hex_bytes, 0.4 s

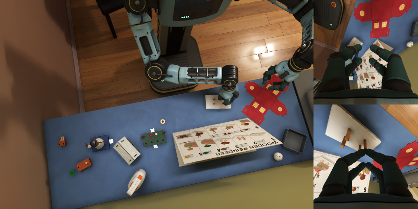R 359 1058 221, 26 93 -25, 76 -3 65, 0, tips 18 -6 131, 19 7 131, -19 7 131, -19 -7 131. L 493 901 262, -18 96 -20, 68 -3 -74, 17, tips 18 17 131, 19 -16 131, -19 -17 131, -19 16 131. Base. Camera 1869, 0 98 18, 100 0 0

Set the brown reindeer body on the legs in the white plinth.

7D480378C800800800DF08007B480780085A80F8008558078007B0807800800800800800800D96800800800800800800800800800800800800800800800
